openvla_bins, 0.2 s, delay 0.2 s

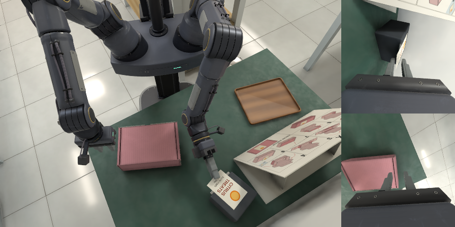R -221 119 772, 8 48 87, -99 10 4, 31. L 156 217 788, 32 91 -25, 12 -30 -95, 19. Base. Camera 886, -8 -48 -87

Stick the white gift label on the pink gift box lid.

128 128 128 128 128 128 72 127 127 128 128 128 128 0 128 128 128
